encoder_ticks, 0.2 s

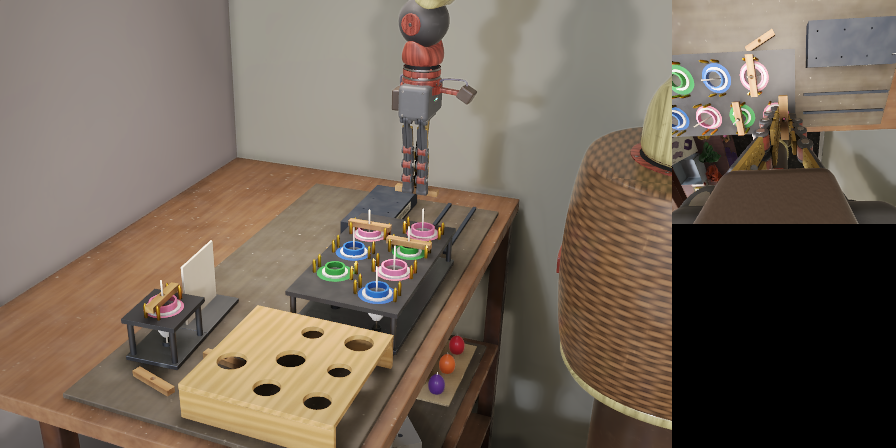R joints 14 11 45 101 1 24 -15, 472 -112 170, 0 0 -100, 0 -100 0, 13. Torso joints 419. Base. Camera 89 1158 687, 36 -84 -41, -92 -39 0
2213,2168,2563,3194,2055,2316,1877,13,419,0,0,2048

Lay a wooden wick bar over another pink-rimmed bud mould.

2200,2158,2577,3213,2055,2292,1887,7,419,0,0,2048
